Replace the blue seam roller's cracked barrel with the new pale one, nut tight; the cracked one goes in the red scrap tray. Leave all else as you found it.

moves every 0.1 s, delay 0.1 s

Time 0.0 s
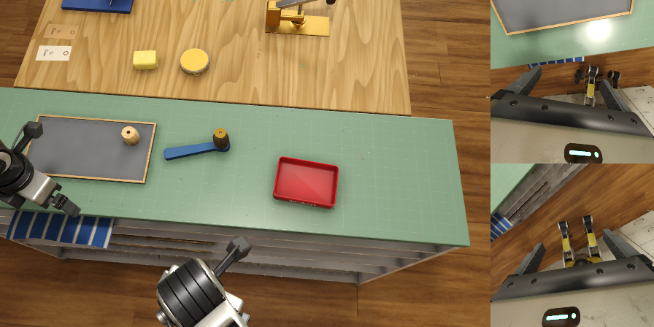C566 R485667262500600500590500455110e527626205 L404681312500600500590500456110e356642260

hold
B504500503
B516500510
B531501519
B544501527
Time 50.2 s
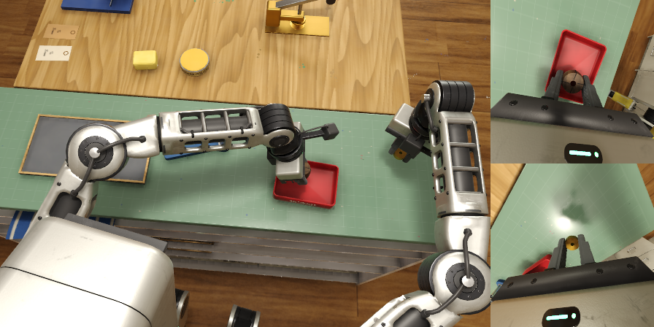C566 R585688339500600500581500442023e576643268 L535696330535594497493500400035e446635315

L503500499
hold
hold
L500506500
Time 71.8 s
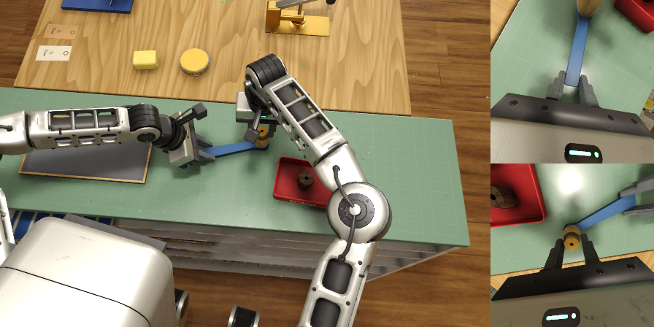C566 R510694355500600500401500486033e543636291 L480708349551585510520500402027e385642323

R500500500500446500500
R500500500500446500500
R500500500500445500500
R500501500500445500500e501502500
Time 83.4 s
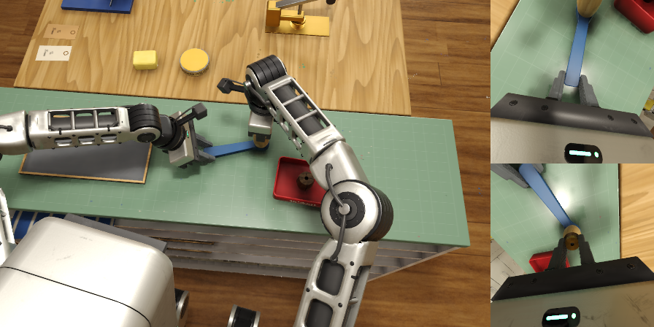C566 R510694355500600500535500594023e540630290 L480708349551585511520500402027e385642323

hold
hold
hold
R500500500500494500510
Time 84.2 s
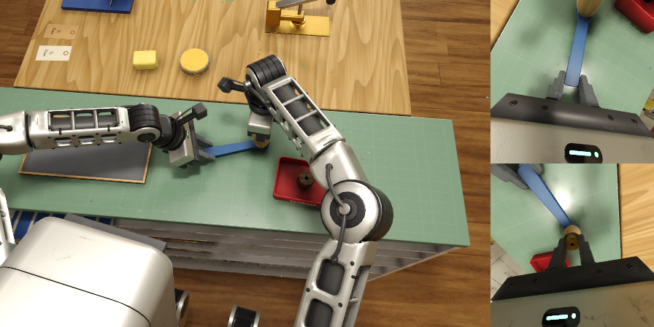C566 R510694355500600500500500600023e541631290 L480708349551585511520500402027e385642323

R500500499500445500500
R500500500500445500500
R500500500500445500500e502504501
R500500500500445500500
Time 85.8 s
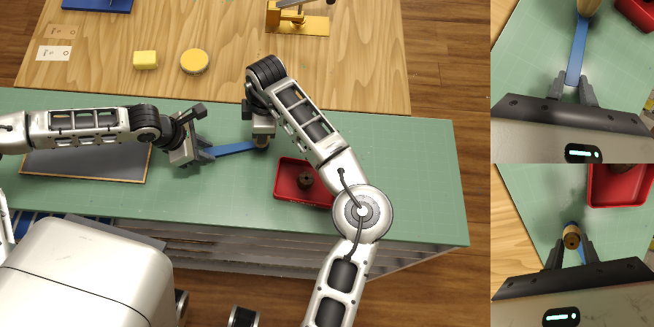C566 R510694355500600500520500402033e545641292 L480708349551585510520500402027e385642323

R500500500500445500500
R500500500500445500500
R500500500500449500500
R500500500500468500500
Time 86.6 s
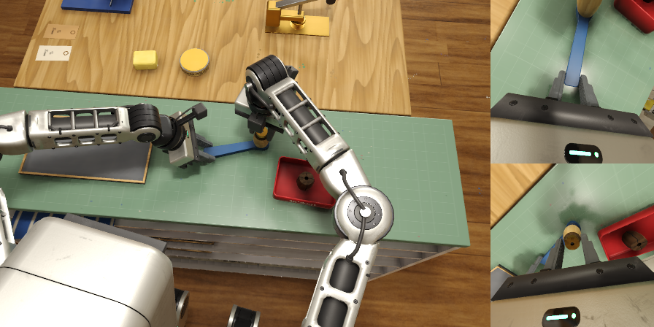C566 R510694355500600500590500456024e545643292 L480708349551585510520500402027e385642323

hold
hold
R500500500500504500500
R500500500500524500500e499494499
R500500500500544500500
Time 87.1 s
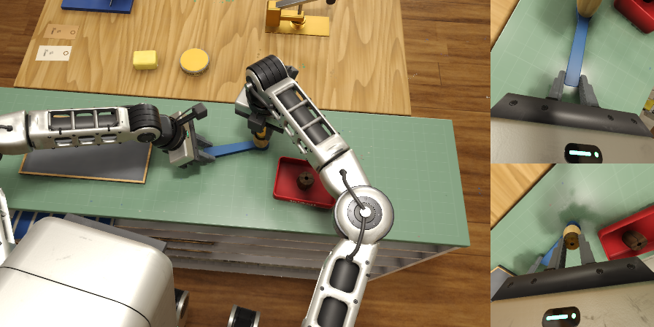C566 R510694355500600500589500454024e545643292 L480708349551585510520500402027e385642323

R500500500500553500500
R500500500500555500500
R500500500500555500500
R500500500500555500500
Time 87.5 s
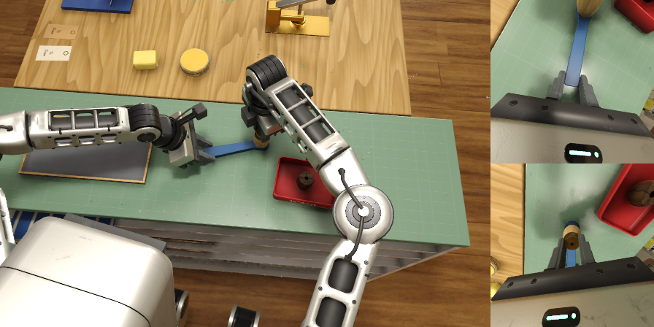C566 R510695355500600500534500406024e545641292 L480708349551585510520500402027e385642323

R500500500500555500500
R500500500500555500500
R500500500500555500500
R500500500500555500500e497493499
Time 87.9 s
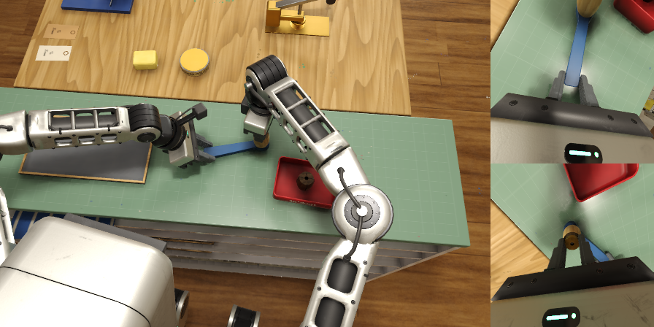C566 R510695355500600500444500417024e544639291 L480708349551585510520500402027e385642323

R500500500500555500500
R500500500500555500500
R500500500500555500500
R500500500500555500500
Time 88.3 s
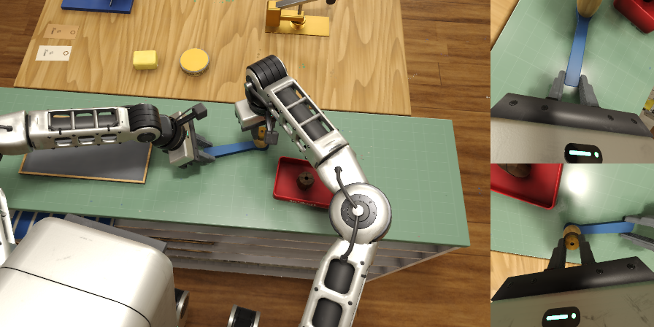C566 R510695355500600500401500486024e543636291 L480708349551585510520500402027e385642322

R499500499500555500500
R499500500500554500500
R499500500500554500500e496492499
R499500500500555500500
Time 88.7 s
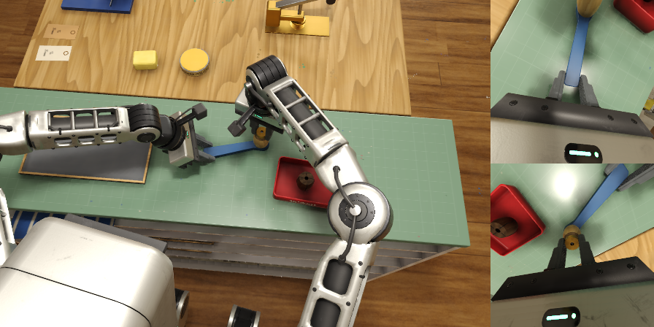C566 R510695355500600500417500555024e543635291 L480708349551585510520500402027e385642322

R499500499500555501500
R500500500500555501500
R500500500500555500500
R500500500500551500500
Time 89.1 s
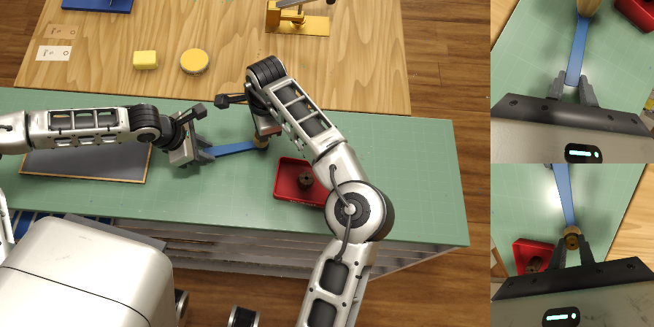C566 R510695355500600500485500599023e541632290 L480708349551585511520500402027e385642323

R500500500500532500500
hold
R500500500500502500500
hold
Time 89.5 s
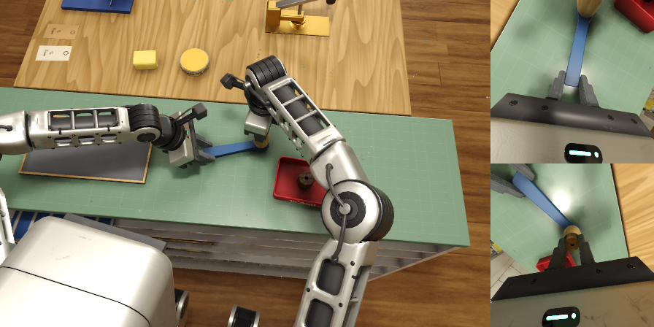C566 R510695355500600500533500594023e540630290 L480708349551585510520500402027e385642323

hold
R500500500500493500510
R500500500500484500500
R500500500500468500500
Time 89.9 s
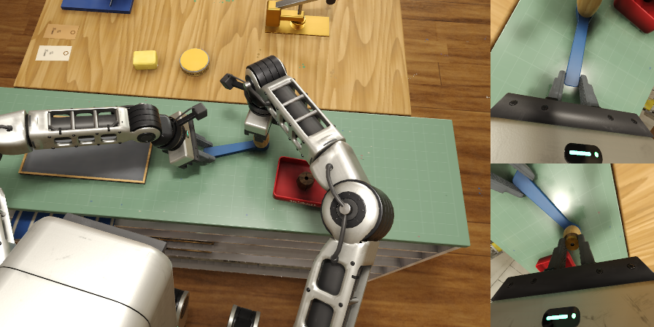C566 R510695355500600500527500596033e541631290 L480708349551585510520500402027e385642323

R500500500500453500500
R500500500500447500500
R501500500500446500500e502504501
R501500500500445500500
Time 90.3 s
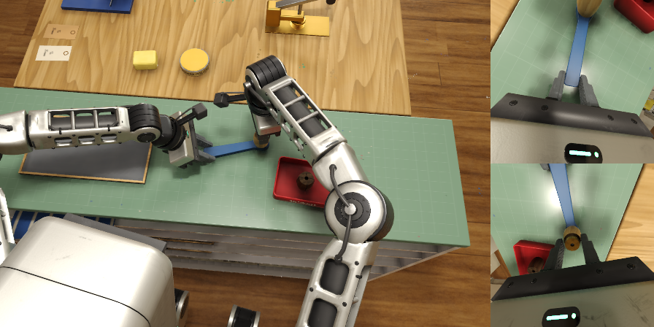C566 R510695355500600500459500591033e542633291 L480708349551585510520500402027e385642323

R500500500500445500500
R500500500500445500500
R500500500500445500500
R500500500500445500500
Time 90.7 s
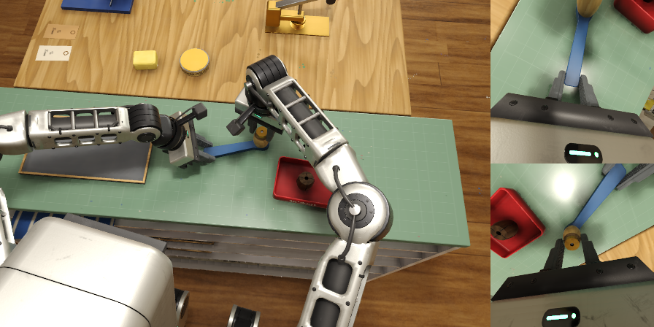C566 R510695355500600500405500530033e543636291 L480708349551585510520500402027e385642323

R500500500500445500500
R500500500500445500500
R500500500500446500500
R500501500500446500500e501502500
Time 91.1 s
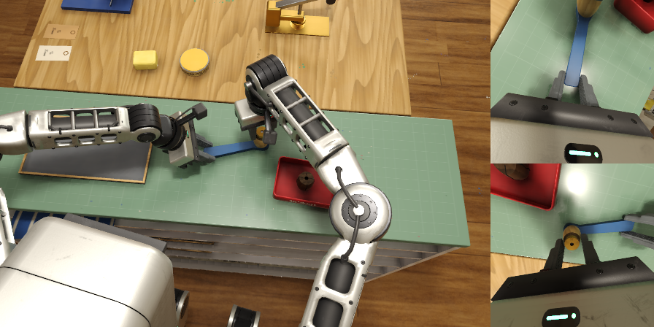C566 R510694355500600500409500459033e544638291 L480708349551585510520500402027e385642323

R500500500500445500500
R500500500500445500500
R500500500500445500500
R500500500500445500500
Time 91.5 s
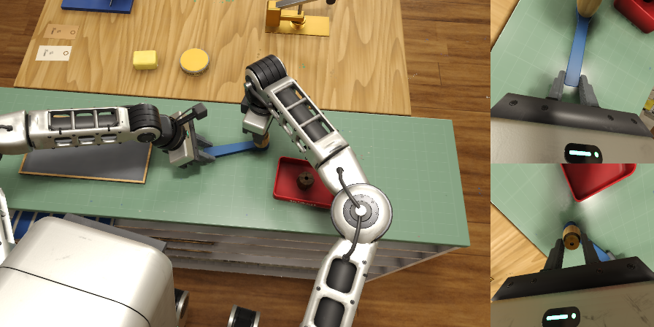C566 R510695355500600500469500405033e544639292 L480708349551585510520500402027e385642323

R500500500500445500500
R500500500500445500500
R500500500500445500500
R500500500500445500500
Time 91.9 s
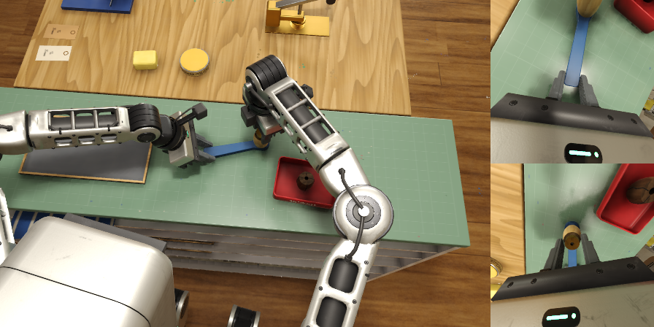C566 R510695355500600500550500413033e545642292 L480708349551585510520500402027e385642323

R500500500500449500500
R500500500500468500500
hold
hold
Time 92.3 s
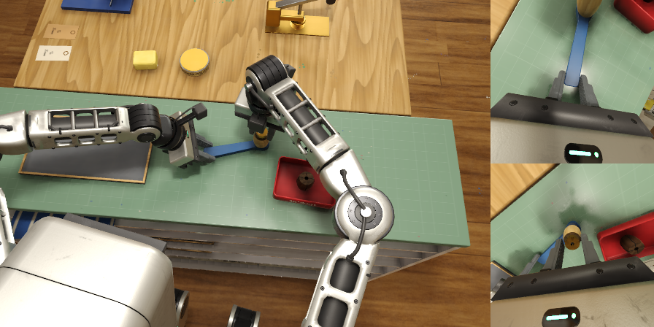C566 R510695355500600500594500466033e546643292 L480708349551585510520500402027e385642323

R500500500500500500467
hold
hold
hold
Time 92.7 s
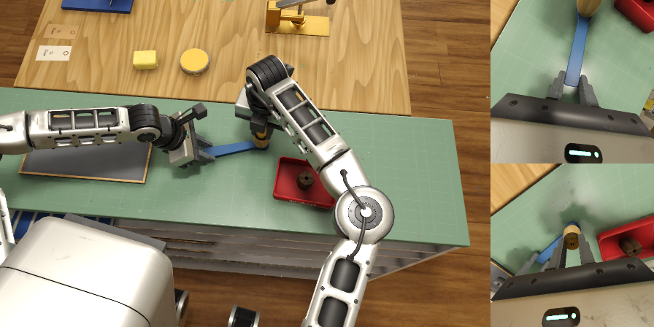C566 R510695355500600500594500467023e546643292 L480708349551585510520500402027e385642323

R500500500500504500500
R500500500500522500500e498495500
R500500500500541500500
R500500500500549500500
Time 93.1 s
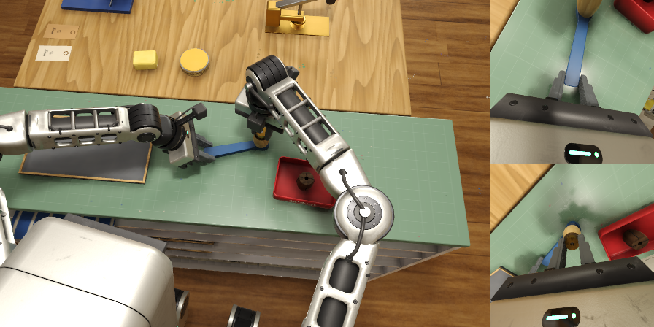C566 R510695355500600500584500446023e545642292 L480708349551585510520500402027e385642323

R500500500500551500500
R500500500500552500500
R500500500500551500500
R500500500500551500500
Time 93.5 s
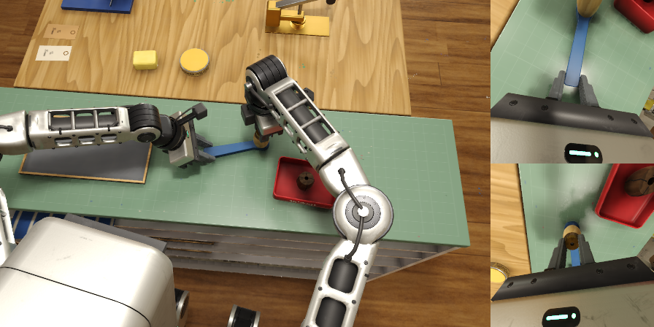C566 R510695355500600500522500402023e545641292 L480708349551585510520500402027e385642323

R500500500500551500500
R500500500500551500500e498493499
R500500500500552500500
R500500500500552500500
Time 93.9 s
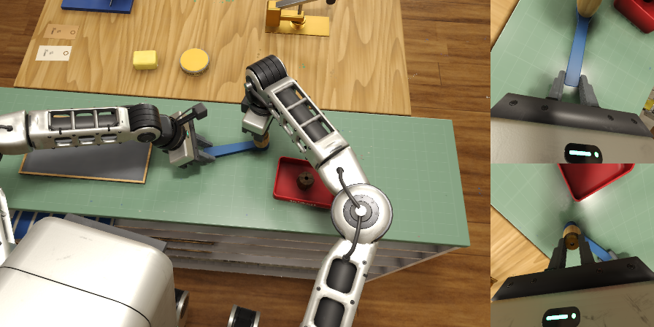C566 R510695355500600500439500421023e544638291 L480708349551585510520500402027e385642323

R500500500500551500500
R500500500500551500500
R500500500500551500500
R499500500500551500500
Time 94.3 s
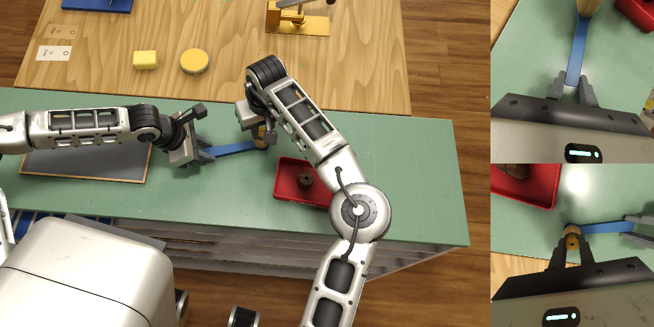C566 R510695355500600500403500477023e544637291 L480708349551585510520500402027e385642323

R499500500500551500500
R499500499500551500500
R499500499500552500500e497492498
R499500500500552500500
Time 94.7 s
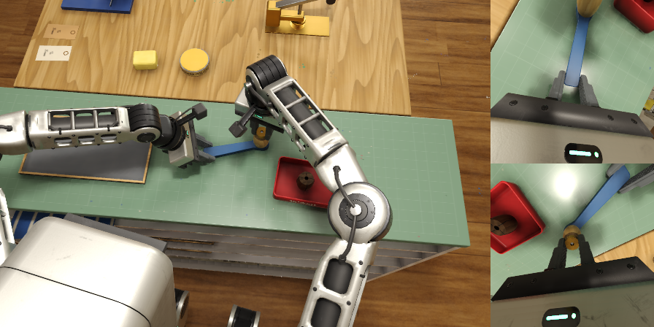C566 R510695355500600500415500552023e543636291 L480708349551585510520500402027e385642323

R499500500500551500500
R500500500500551500500
R500500500500547500500
R500500500500529500500
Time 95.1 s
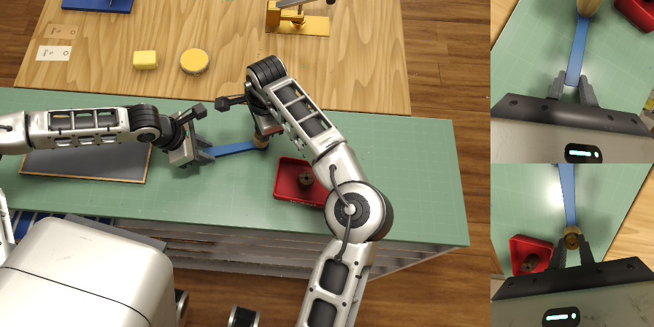C566 R510695355500600500475500597023e542633290 L480708349551585510520500402027e385642322

R500500500500511500500
hold
hold
R499500500500522500500
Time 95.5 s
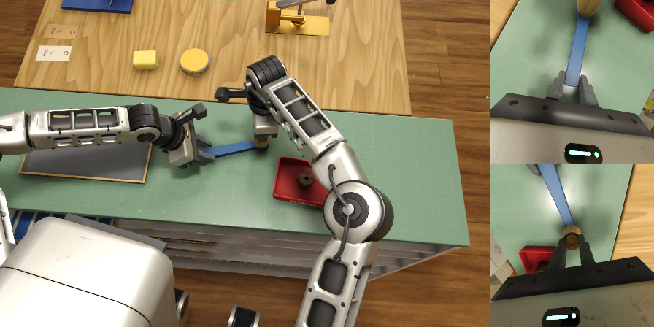C566 R510695355500600500493500600023e541632290 L480708349551585510520500402027e385642322

R499500500500541500500
R499500500500530500500
R500500500500511500500
hold
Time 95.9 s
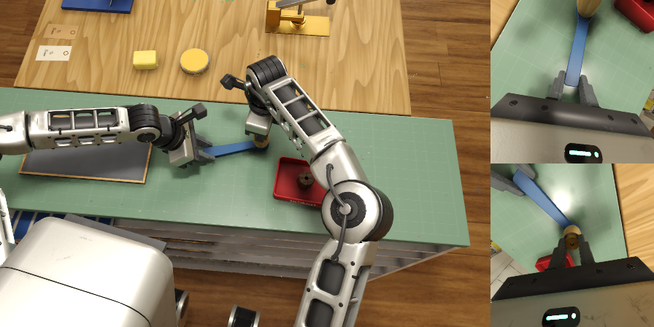C566 R510695355500600500532500595023e541631290 L480708349551585510520500402027e385642322

hold
R499500500500517500500
R499500500500531500500
R499500500500522500500
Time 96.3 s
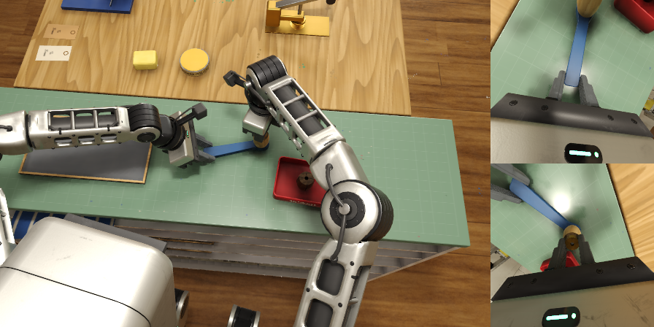C566 R510695355500600500554500584023e540630290 L480708349551585510520500402027e385642322

R500500500500508500500
hold
hold
R499500500500492500510
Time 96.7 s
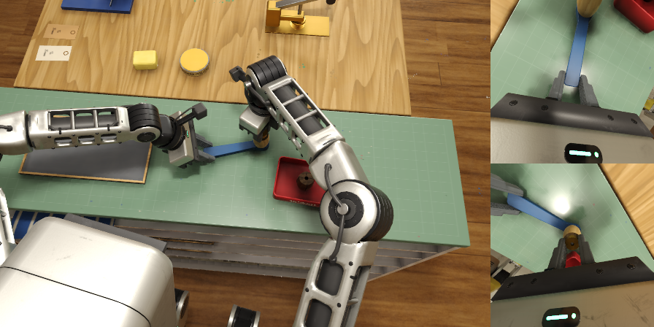C566 R510695355500600500559500581023e540630290 L480708349551585510520500402027e385642323

R499500500500482500500e499499500
R499500500500471500500
R499500500500462500500
R500501499500459500500
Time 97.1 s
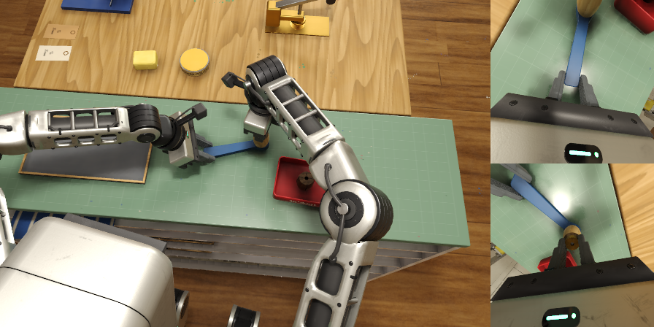C566 R510695355500600500523500597023e540631290 L480708349551585511520500402027e385642322

R500500499500461500500
R501500500500475500500
hold
hold
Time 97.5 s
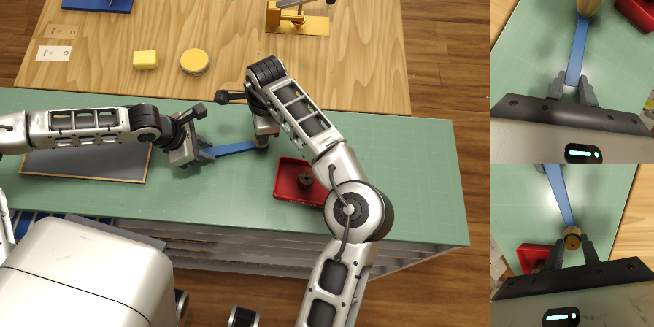C566 R510695355500600500485500599033e541632290 L480708349551585510520500402027e386642323

R500500500500500500467
hold
hold
hold
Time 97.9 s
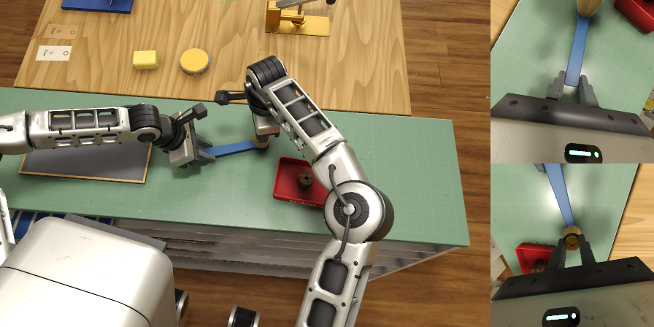C566 R510695355500600500485500599024e541632290 L480708349551585510520500402027e385642323

R500500500500504500500
R500500500500523500500
R500500500500540500500
R500500500500530500500
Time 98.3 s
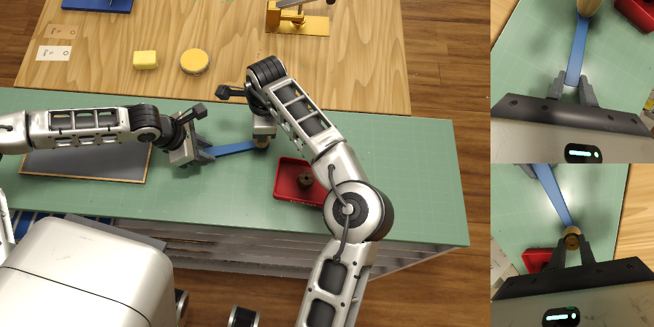C566 R510695355500600500516500599024e541631290 L480708349551585510520500402027e385642323

hold
hold
hold
R500500500500501500526 L500500500500500500533
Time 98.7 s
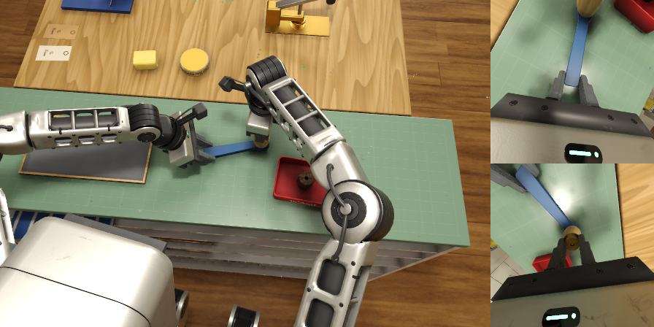C566 R510695355500600500525500597024e541631290 L480708349551585510520500402027e385642323

hold
hold
hold
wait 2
R500494500 L500489500
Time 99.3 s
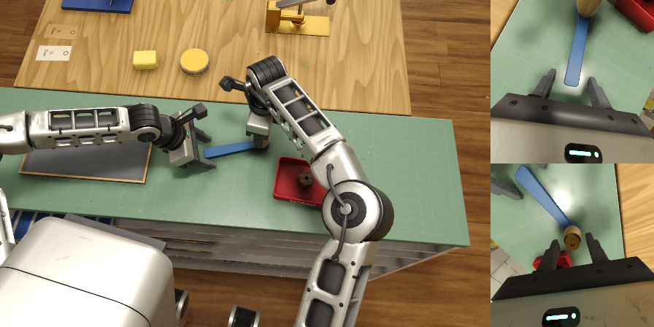C566 R510695355500600500526500597050e541631290 L480708349551585510520500402060e385642323

R501486500 L498477500e497488496
R504478497 L490464499
R510474494 L483457498
R519476491 L482463499
